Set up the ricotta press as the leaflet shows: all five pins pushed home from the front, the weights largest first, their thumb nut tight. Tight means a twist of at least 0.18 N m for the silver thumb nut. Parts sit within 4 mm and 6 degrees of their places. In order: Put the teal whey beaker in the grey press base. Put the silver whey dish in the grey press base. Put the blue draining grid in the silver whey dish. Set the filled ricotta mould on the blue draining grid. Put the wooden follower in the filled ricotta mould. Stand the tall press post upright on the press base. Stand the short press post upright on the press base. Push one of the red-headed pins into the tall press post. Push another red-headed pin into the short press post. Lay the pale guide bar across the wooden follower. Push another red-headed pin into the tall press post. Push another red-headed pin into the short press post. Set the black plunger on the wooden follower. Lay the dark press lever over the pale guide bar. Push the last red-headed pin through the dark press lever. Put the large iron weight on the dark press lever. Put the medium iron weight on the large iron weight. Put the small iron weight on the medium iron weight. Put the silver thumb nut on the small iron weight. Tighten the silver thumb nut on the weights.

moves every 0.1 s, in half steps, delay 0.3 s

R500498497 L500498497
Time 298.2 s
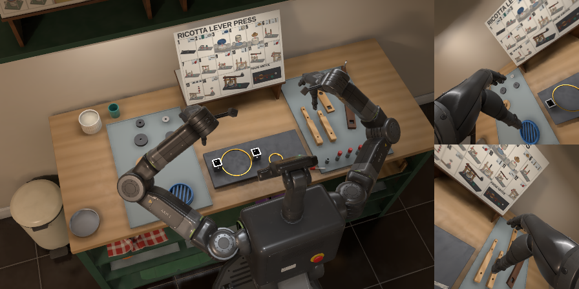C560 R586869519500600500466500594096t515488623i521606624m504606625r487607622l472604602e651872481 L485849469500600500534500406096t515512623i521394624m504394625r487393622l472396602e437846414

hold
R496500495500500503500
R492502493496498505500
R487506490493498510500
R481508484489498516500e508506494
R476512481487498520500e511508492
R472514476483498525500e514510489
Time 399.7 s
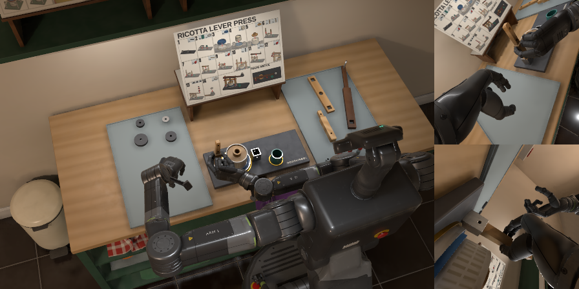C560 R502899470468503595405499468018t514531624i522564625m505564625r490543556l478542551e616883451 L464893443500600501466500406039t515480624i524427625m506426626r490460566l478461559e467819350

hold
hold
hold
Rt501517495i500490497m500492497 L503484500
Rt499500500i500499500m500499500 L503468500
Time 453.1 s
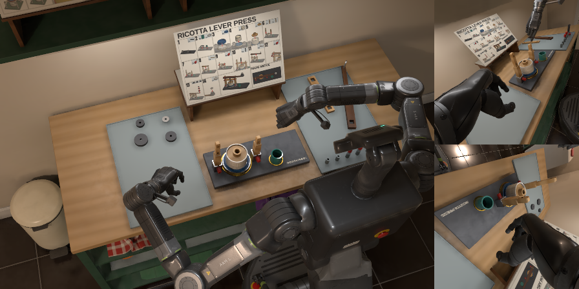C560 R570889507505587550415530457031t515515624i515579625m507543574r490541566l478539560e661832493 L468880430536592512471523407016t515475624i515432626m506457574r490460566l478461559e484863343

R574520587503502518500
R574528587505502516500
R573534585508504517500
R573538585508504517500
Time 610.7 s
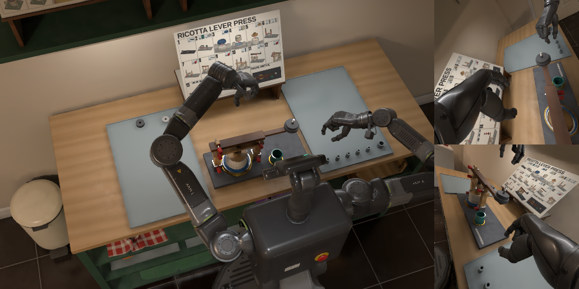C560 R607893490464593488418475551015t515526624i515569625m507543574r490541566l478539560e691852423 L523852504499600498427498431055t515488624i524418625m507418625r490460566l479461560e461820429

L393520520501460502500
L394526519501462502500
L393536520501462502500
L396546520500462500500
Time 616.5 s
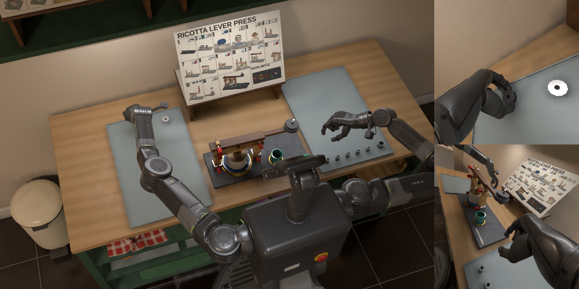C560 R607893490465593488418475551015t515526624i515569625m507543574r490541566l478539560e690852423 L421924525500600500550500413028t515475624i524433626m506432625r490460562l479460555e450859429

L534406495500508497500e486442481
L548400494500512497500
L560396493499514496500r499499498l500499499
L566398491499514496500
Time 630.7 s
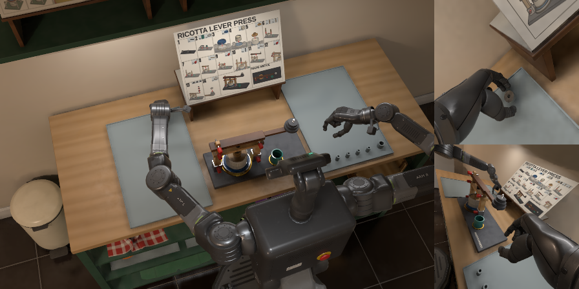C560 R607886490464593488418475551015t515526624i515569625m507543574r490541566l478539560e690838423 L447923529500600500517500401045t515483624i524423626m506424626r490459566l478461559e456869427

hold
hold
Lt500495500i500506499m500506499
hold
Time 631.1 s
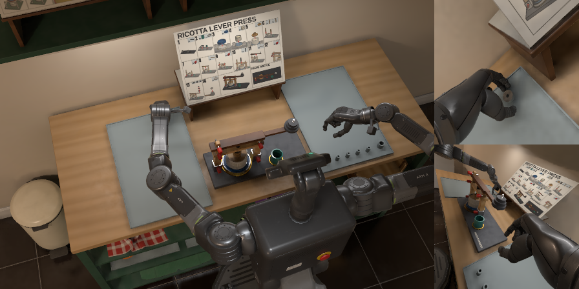C560 R607886490464593488418475551015t515526624i515569625m507543574r490541566l478539560e690838423 L447925529500600500517500401045t515483624i524423626m506424626r490459566l478461559e456870427

Lt500495500i500505500m500506500
Lt500496500i500504500m500505500
Lt500496500i500504500m500505500
Lt500496500i500504500m500505500
Lt500496500i500504500m500505500
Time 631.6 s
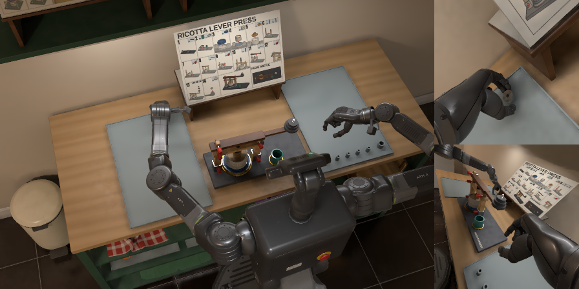C560 R607886490464593488418475551015t515526624i515569625m507543574r490541566l478539560e690838423 L447925529500600500517500401034t515479624i524429625m506430625r490459566l478461559e456870427

Lt500496500i500504500m500505500
Lt500501500i500505500m500500499
Lt500493498i499502499m500503498
Lt501485496i499504498m500506497r500500497l501500498
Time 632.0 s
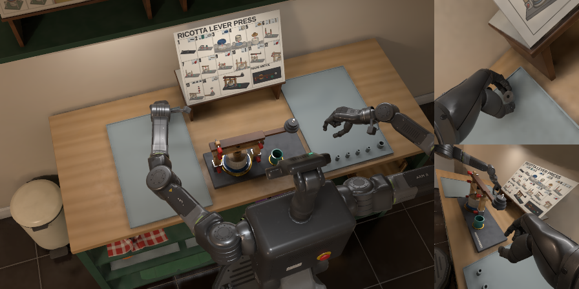C560 R607886490464593488418475551015t515526624i515569625m507543574r490541566l478539560e690838423 L447925529500600500517500401025t515475624i524434625m506435626r490459566l478461559e456870427

hold
L499492498t501487497i499505499r500500497l501499497
L499482498r500500497
L504464495l500500498
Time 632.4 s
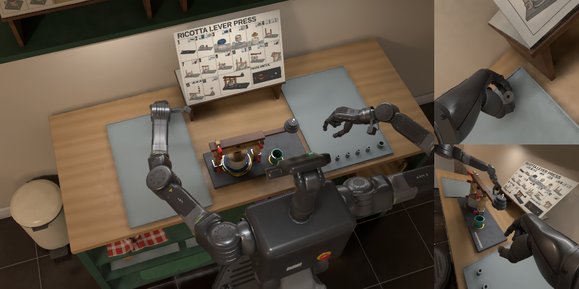C560 R607886490464593488418475551015t515526624i515569625m507543574r490541566l478539560e690838423 L447925529500600500517500401023t515474624i524435625m506436625r490459565l478461559e456870427

L510444490500502500500r500500497l500500498
L523428481500504500500
L539422469500508500500r500499497l500499498
L555422457500512500500i499506498m500507498l500499498e459474468
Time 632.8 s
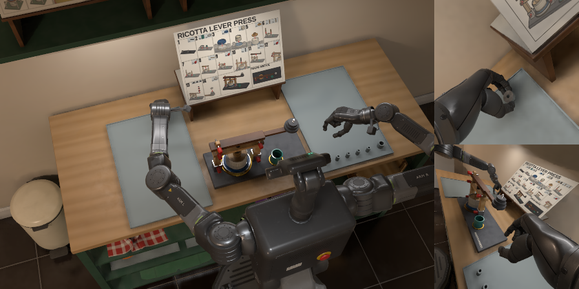C560 R607886490464593488418475551015t515526624i515569625m507543574r490541566l478539560e690838423 L448922529500600500517500401022t515473624i524435625m506436625r490459561l479460556e455869427

L567426450500516500500t501486496i499507498m500508497r500499498l500499498
L575430447500518500500t501484496i499508498m500509497r499499498l500499498
L578432444497518500500t501483495
L577432443497518500500r500499499
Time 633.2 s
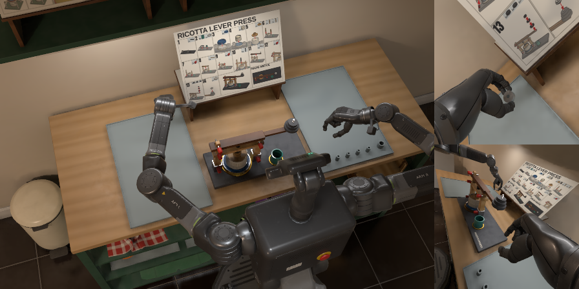C560 R607886490464593488418475551015t515526624i515569625m507543574r490541566l478539560e690838423 L453909525499600500513500401022t515473624i524435625m506436625r490459558l479459554e448865421

L579430442497518500500r500499499
L580428443499518498500
L580428443499518498500e494468499
L578430444497518500500
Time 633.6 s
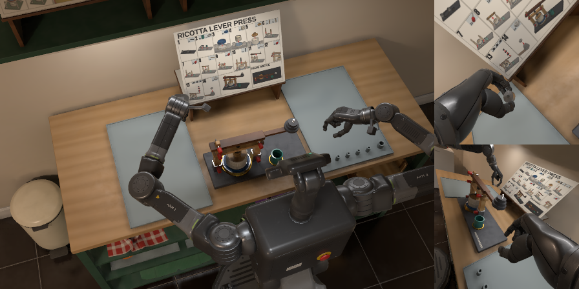C560 R607886490464593488418475551015t515526624i515569625m507543574r490541566l478539560e690838423 L471893513499600500500500400022t515473624i524435625m507436625r490458556l478458551e443860417

L578432444497518500500
L581432445497520500500
L582432446500520500500
L587436450500520500500
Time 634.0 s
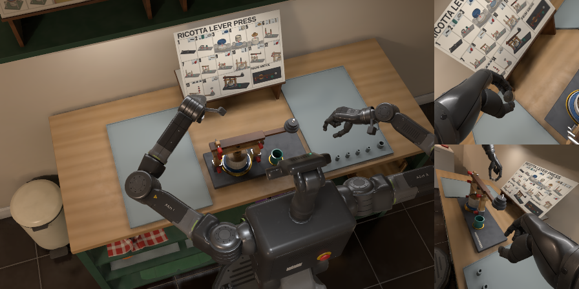C560 R607886490464593488418475551015t515526624i515569625m507543574r490541566l478539560e690838423 L487879502498600500488500401022t515473624i524435625m507436625r490457556l478458551e441855416

L591440455497522500500
L595444464497524500500
L600450470498526501500e545462544
L606460478500528500500e556464548
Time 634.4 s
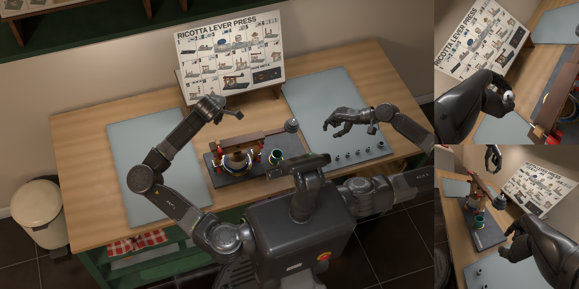C560 R607886490464593488418475551015t515526624i515569625m507543574r490541566l478539560e690838423 L504866492498600500475500403022t515473624i524435625m507436625r490457556l478458551e444849420

L609468486500530500500
L612480499499532498500
L613488508497534500500
L613498518498534501500
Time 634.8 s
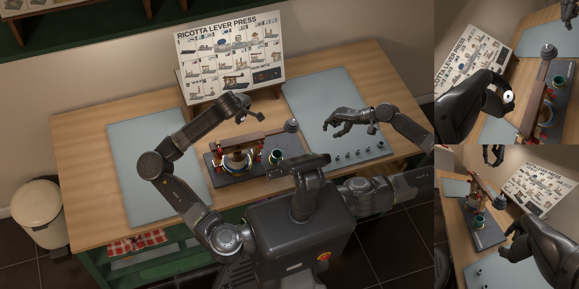C560 R607886490464593488418475551015t515526624i515569625m507543574r490541566l478539560e690838423 L521857486497600500460499408022t515473624i524435625m507436625r490457556l478458551e453842429

L611502522500534500500
L607510523502532499500
L598516522502530499500e580496528
L578526517500524500500e563490518
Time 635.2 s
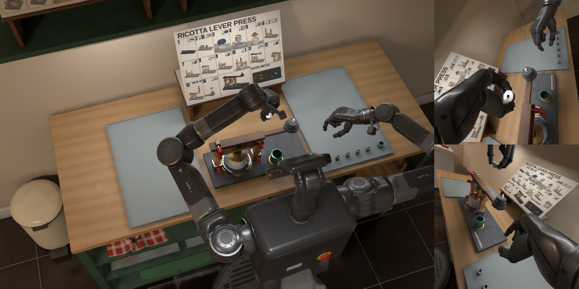C560 R607886490464593488418475551015t515526624i515569625m507543574r490541566l478539560e690839423 L545854487497600499440497420022t515473624i524435625m507436625r490457556l478458551e469839439

L550536510500516500500e533490508
L526538505502508499500e511494502
L507532502502504499500e500498500
L499516498e496496498
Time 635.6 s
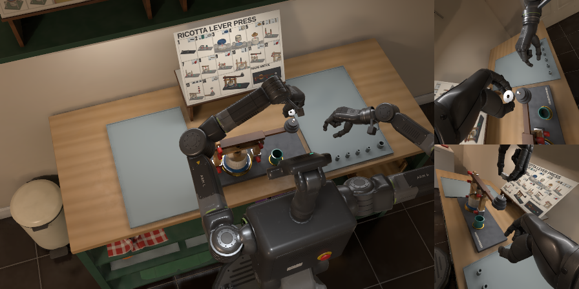C560 R607886490464593488418475551015t515526624i515569625m507543574r490541566l478539560e690838423 L567858492496600499423496436022t515473624i524435625m507436625r490457556l478458551e485838445

L496508498e496496498
Le499496498
hold
hold
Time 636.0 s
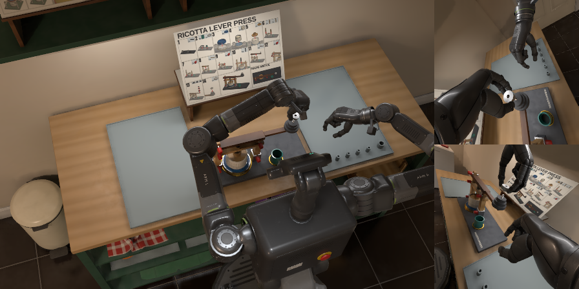C560 R607886490464593488418475551015t515526624i515569625m507543574r490541566l478539560e690839423 L571864493496600500421496439022t515473624i524435625m507436625r490457556l478458551e486837445

L499502498502500499500m499510496
L497506500503500498500e497496500
L497508500503500498500e493492498
L497506500503500498500e492486496
L499504498
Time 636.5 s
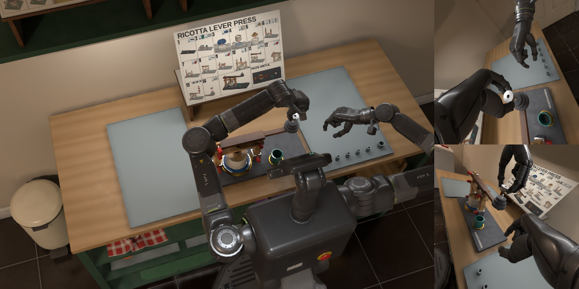C560 R607886490464593488418475551015t515526624i515569625m507543574r490541566l478539560e690838423 L571865493496600500421497439022t515473624i524435625m506436625r490457556l478458551e485837445

hold
hold
L497498500
hold
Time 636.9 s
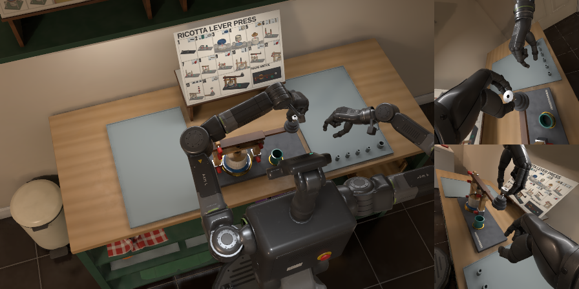C560 R607886490464593488418475551015t515526624i515569625m507543574r490541566l478539560e690839423 L571866494498600502421499439022t515473624i524435625m506437625r490457556l478458551e483835444

L497500500
L499502498
L498506497
L498506497499500498500
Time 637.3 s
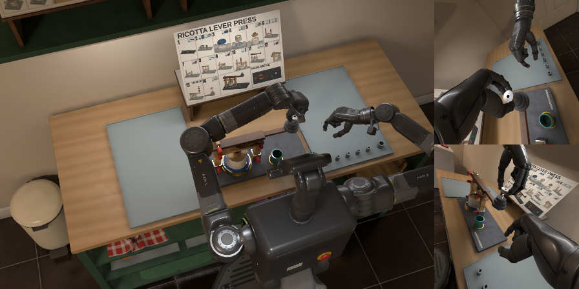C560 R607886490464593488418475551015t515526624i515569625m507543574r490541566l478539560e690839423 L571866494498600502421499439022t515473624i524435625m506437625r490457556l478458551e483835444

L496508498
L497508500
L499508498
L499506498
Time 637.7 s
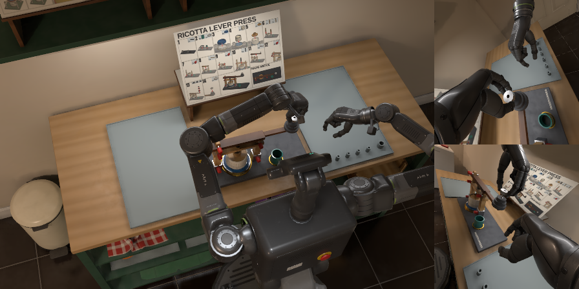C560 R607886490464593488418475551015t515526624i515569625m507543574r490541566l478539560e690839423 L571868494498600502421499439022t515473624i524435625m506437625r490457556l478458551e483836444

hold
hold
hold
hold
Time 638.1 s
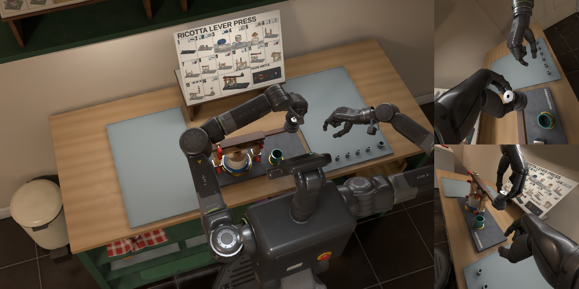C560 R607886490464593488418475551015t515526624i515569625m507543574r490541566l478539560e690839423 L571870494498600501420499439022t515473624i524435625m506437625r490457556l478458551e483837445

hold
L497500500
Lt500484496
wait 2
Lt500483495i499509497
L498500497500502500500
L498498497498512504500
L499498496496520505500t500482495
L499498496495524504500e515498504
L498498497497526500500e510496503
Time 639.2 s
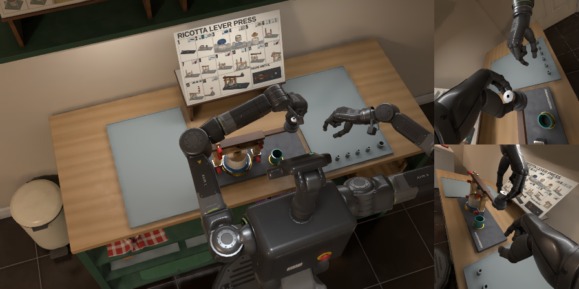C560 R607886490464593488418475551015t515526624i515569625m507543574r490541566l478539560e690839423 L571870494498600502420499439022t515473624i524435625m506437625r490457556l478458551e483837445

L498500497497550500500e513486500
L498500497497578500500e535478507
L497498500497594500500e556474508
L498500501496594498500e574488510
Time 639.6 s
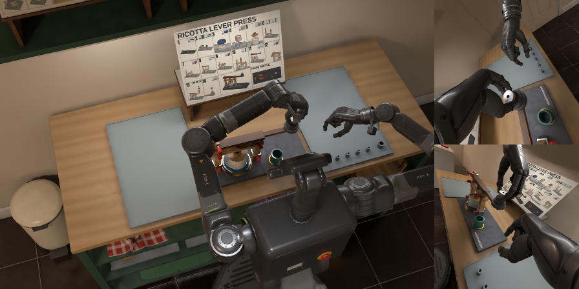C560 R607886490464593488418475551015t515526624i515569625m507543574r490541566l478539560e690838423 L571870494496600499412496453021t515473624i524435625m506437625r490457556l478458551e485837445

L498498501497582500500
L499500498499566498500
L498498497499538498500
hold
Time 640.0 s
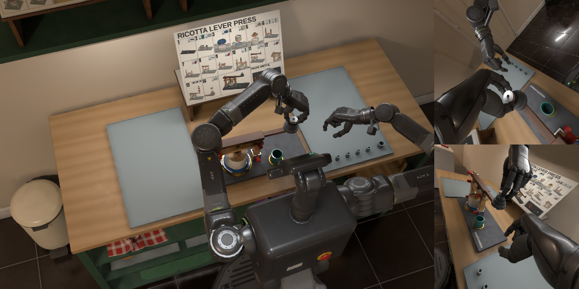C560 R607886490464593488418475551015t515526624i515569625m507543574r490541566l478539560e690838423 L570870494496600500400496500021t515473624i524436625m506437625r490457556l478458551e494833446

hold
hold
hold
hold
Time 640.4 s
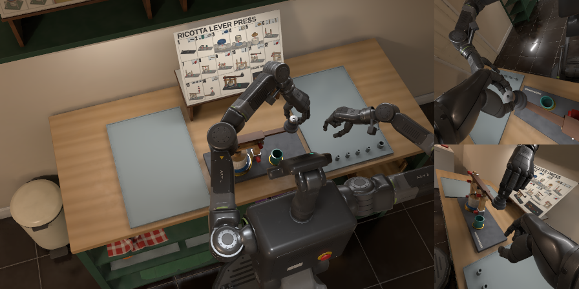C560 R607886490464593488418475551015t515526624i515569625m507543574r490541566l478539560e690839423 L571870494497600499408497538021t515473624i524436625m506437625r490457556l478458551e504835448

L500500497501500502500t500491498i499504499m500505498
L502500499t501500500i500501500m500501500
Lt500501500i500499500m500499500
L499500498500496500500t500501500i500498500m500498500
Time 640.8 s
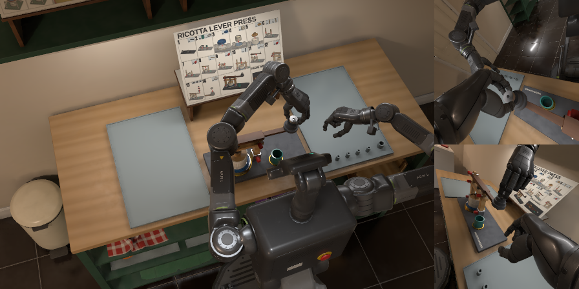C560 R607886490464593488418475551015t515526624i515569625m507543574r490541566l478539560e690839423 L571870494496600499408497538021t515473624i524436625m506437625r490457556l478458551e504835448

L498498497500476500500t500501500i500498500m500497500e474490499
L496498498501452502500t500502500i500497500m500497500
L496498498504422502500t500505500i500494500m500493500r500501504l501502502
L498500497506402501500t499504500i500495500l500501503e418460481
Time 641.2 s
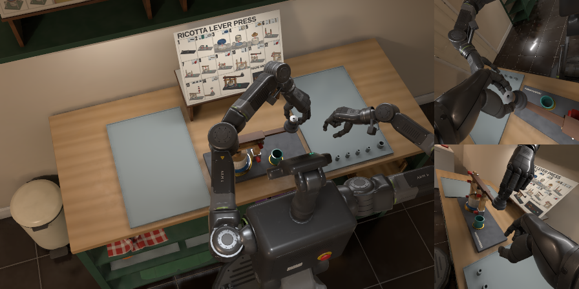C560 R607886490464593488418475551015t515526624i515569625m507543574r490541566l478539560e690839423 L571870494496600500407496537025t516475624i524434625m506435625r490457556l478458551e504835448

L499496496506396498500r500502507l501502505e437430472
L500496497504400499500i499499500l500501504e472406466
L500496497504406499500r500500503
L500498497504410499500r500500502l500500502e515428474
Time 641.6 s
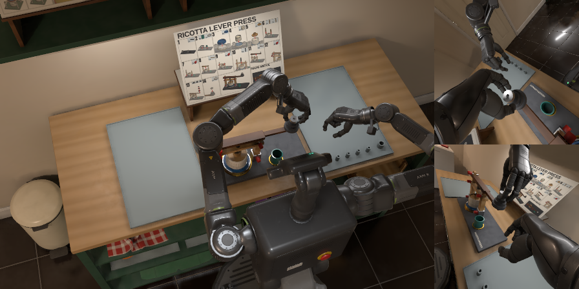C560 R607886490464593488418475551015t515526624i515569625m507543574r490541566l478539560e690838423 L571870494494600499401494490035t515479624i524428625m506429625r490458559l478459553e490830445

L499498496504410499500r500500502e522466489
L499498498504404499500r500500502l500500502e532498506
L498496501504398499500e546518518
L500496500504392499500r500500501l501500501e563532525
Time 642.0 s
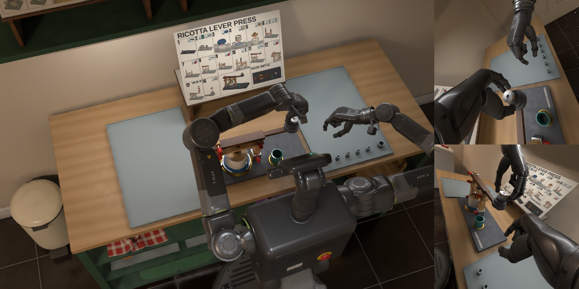C560 R607886490464593488418475551015t515526624i515569625m507543574r490541566l478539560e690838423 L571870494495600499423495436037t515480624i523427625m506428625r490459563l478460557e487812439

L500498500504388499500e583536525
L499498498504398502500
L498498497502416503500
L498498497501448502500
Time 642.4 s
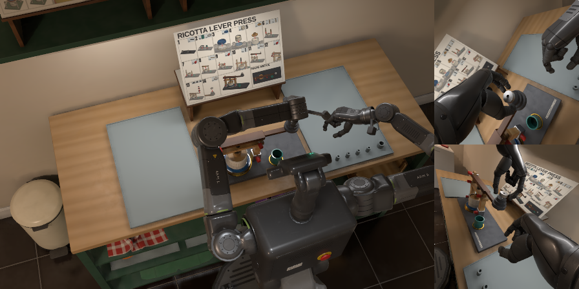C560 R607886490464593488418475551015t515526624i515569625m507543574r490541566l478539560e690838423 L571870494496600499488498401037t515480624i523427625m506428625r490459566l478461559e495814441

L498500497500478500500
hold
hold
hold
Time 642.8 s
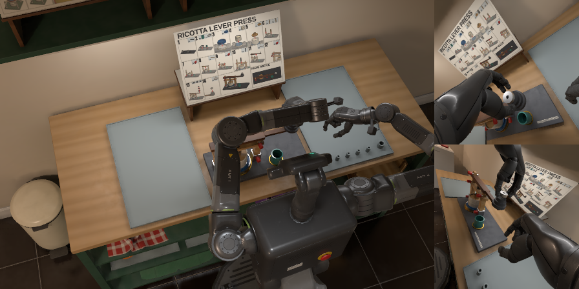C560 R608886490464593488418475551015t515526624i515569625m507543574r490541566l478539560e690839423 L571870494496600499544501410037t515480624i523427625m506428625r490459566l479460559e509817443

hold
hold
L499498498
L499498498
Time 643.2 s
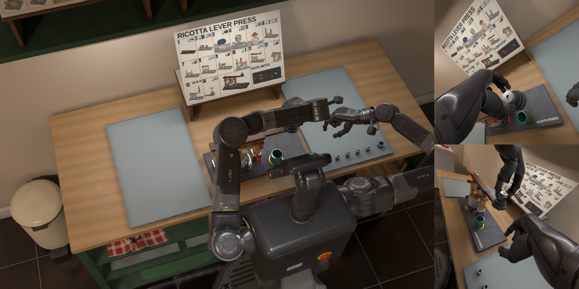C560 R607886490464593488418475551015t515526624i515569625m507543574r490541566l478539560e690839423 L571870494497600499546501411037t515480624i523427625m506428625r490459566l479460559e509817443

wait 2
Lt500495500i500503500m500504500
Li500504500
Lt500495500i500504500m500505500
L498498497501504502500t500495500i500504500m501505500
L498496497500522500500t500496500i500504500m501505500
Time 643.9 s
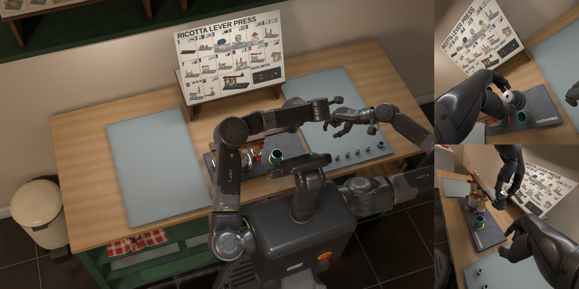C560 R607886490464593488418475551015t515526624i515569625m507543574r490541566l478539560e690839423 L571870494496600499546500411036t515479624i523428625m506428625r490459566l479460559e510817443

L496496498500544500500t500501500i500504500m500499500
L496498501497574500500i500504500
L497498500496600498500t500494499i500501500m500503499
L497498500496612498500t501485497i500503499m500508498r500500498l500500498e408536501
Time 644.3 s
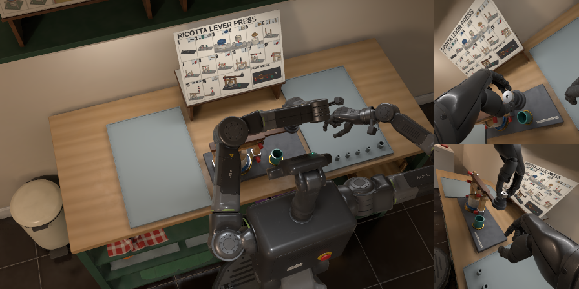C560 R607886490464593488418475551015t515526624i515569625m507543574r490541566l478539560e690839423 L571870494496600499540501409025t515474625i523433625m507433626r490459566l479460559e508817443

L497498500496614498500t501479494i499506498m500510497r500500497
L498498501496610498500t500479493i499508497m499511496r500500497l500500497e447544502
L498498501496604498500i499509497m499512496r500500497
L498498501496600498500t499481494r500500497l501499498
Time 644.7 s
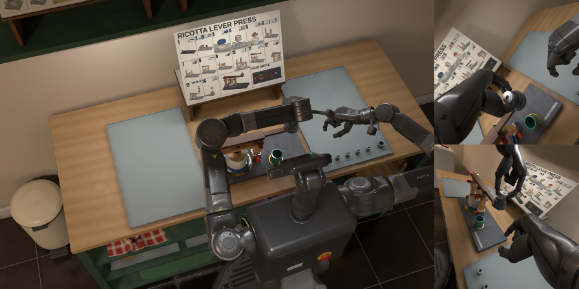C560 R607886490464593488418475551015t515526624i515569625m507543574r490541566l478539560e690839423 L571870494496600499490499401024t516474625i524435625m506434625r490459566l479460559e492821443

L500500500495598496500r500500497l501499498e512550513
L499498498496598498500r500500497l500499498
L499498498496600498500e560524517
L499500498496602498500r500499497l500500498e581504515
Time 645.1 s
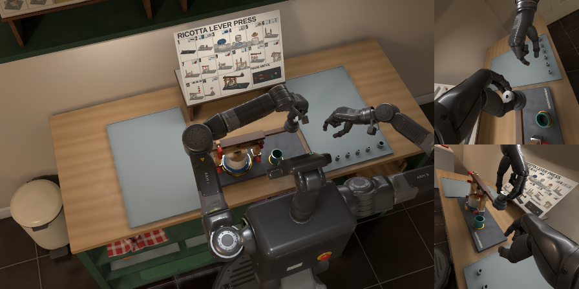C560 R607886490464593488418475551015t515526624i515569625m507543574r490541566l478539560e690838423 L571870494495600499425496434021t517471624i524435625m506434625r490460562l479460556e485831444

L500500497496590498500e588480507
L500498497499572498500t498480494l500499498
L500498497500542500500
Lr499499499l500499499
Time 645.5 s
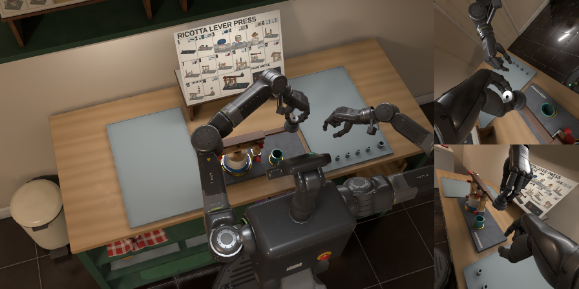C560 R607886490464593488418475551015t515526624i515569625m507543574r490541566l478539560e690839423 L571870494496600499400496505021t517472624i524436625m506435625r490459558l479459553e494836447

L498498497
Le503490498
hold
hold
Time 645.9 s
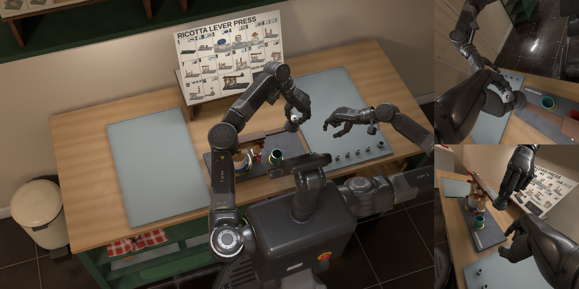C560 R607886490464593488418475551015t515526624i515569625m507543574r490541566l478539560e690838423 L571870494497600499408497538022t516472624i524436625m506435625r490458557l478458551e505835448

hold
hold
hold
L497498500
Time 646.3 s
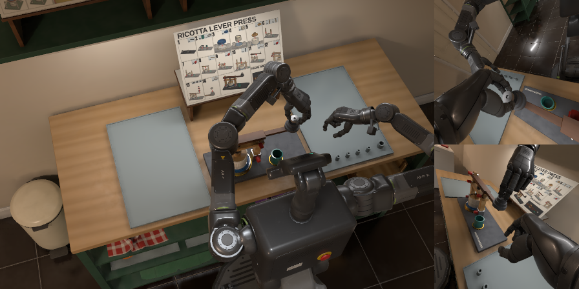C560 R607886490464593488418475551015t515526624i515569625m507543574r490541566l478539560e690839423 L571870494496600499408497538022t516472624i524436625m506435625r490458556l478458551e505834447

hold
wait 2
L498498497t499481494i499507498r500499499
Lt499491498i499503499m500505498r500499500
L496498495t500501500i500499500m500500501r500501500
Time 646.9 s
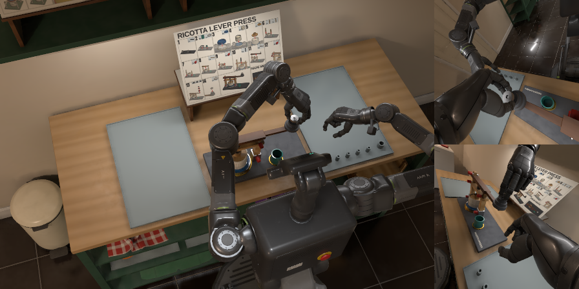C560 R607886490464593488418475551015t515526624i515569625m507543574r490541566l478539560e690839423 L571870494496600499408497538022t516472624i524436625m506435626r490458556l478458551e505834447

Lm500499500r500501500
L498498497500496500500t500501500i500498500m500498500
L499498498500476500500t500501500i500498500m500498499
L499498498501452502500t500503500i500497500m500497500
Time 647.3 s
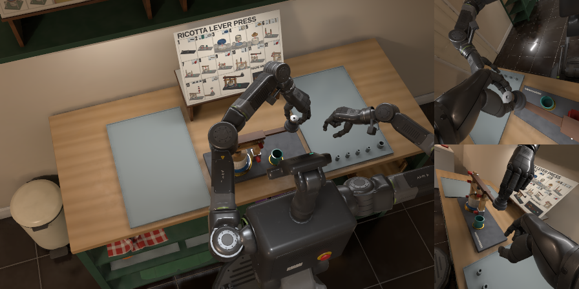C560 R607886490464593488418475551015t515526624i515569625m507543574r490541566l478539560e690839423 L571870494496600499408497538024t516474625i524435625m506434626r490458556l478458551e504833447

L496498498503424500500t499506500i500494501m500495500r500501504l500500502
L496498498506402501500t499504500r500501503l501502505e416452478
L498496497504396499500i500497500r500501507l501503504e435420466
L501496494504402499500m501499500l501502504
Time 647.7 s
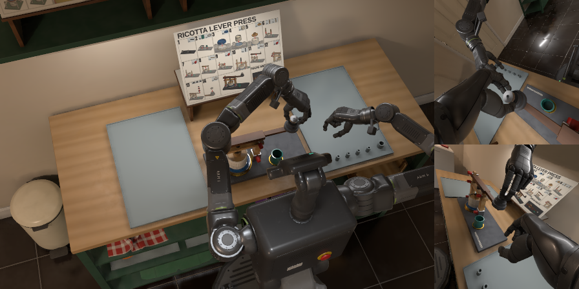C560 R607886490464593488418475551015t515526624i515569625m507543574r490541566l478539560e690839423 L571870494495600499401495516030t516476625i524432625m506431626r490458556l478458551e499833447

L502496496504408499500r500501503l500500503
L499502496504412499500r500500502l500500503e519424471
L499498498504412499500r500500502e525454484
L499498498503408500500e533488501
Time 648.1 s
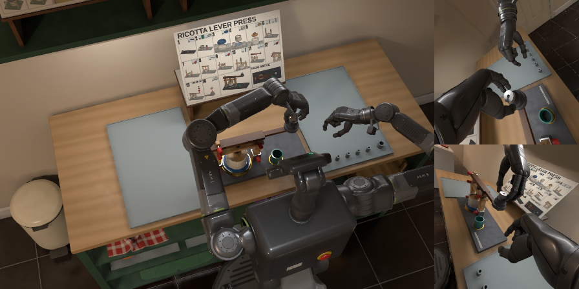C560 R607885490464593488418475551015t515526624i515569625m507543574r490541566l478539560e690838423 L571870494495600499410495456037t515479625i524428625m506427626r490460563l479461556e486819441

L500496500504404499500e544512515
L500496500506396501500r500500501e556534525
L500498500506390501500e576542528
L499498498503396500500e581544525
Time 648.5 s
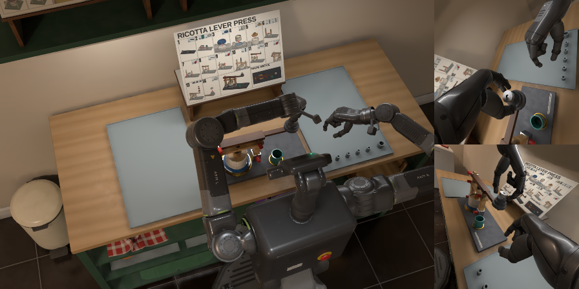C560 R607886490464593488418475551015t515526624i515569625m507543574r490541566l478539560e690839423 L571870494496600499452497413037t515479625i524428625m507427626r490460565l478461559e490809438

L498498497503414500500
L498500497501442502500
L498500497500472503500
hold
